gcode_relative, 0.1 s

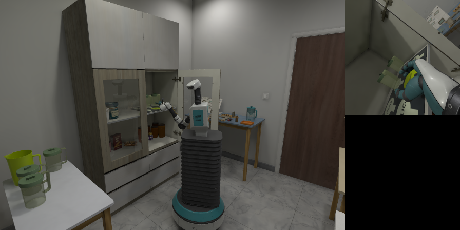R 573 -441 1199, 89 -45 9, -45 -89 0, 44, tips 15 17 124, 24 76 125, 6 76 125, -10 40 66, -22 39 59. Base. Camera -148 1711 1558, 23 -95 -23, -97 -24 -1

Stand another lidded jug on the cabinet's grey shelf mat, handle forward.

G91 G1 X-0.4 Y-0.2 Z0.1 A0.0 B0.0 C0.0 S44.4
M100 (base) -17.1 20.4 2.3
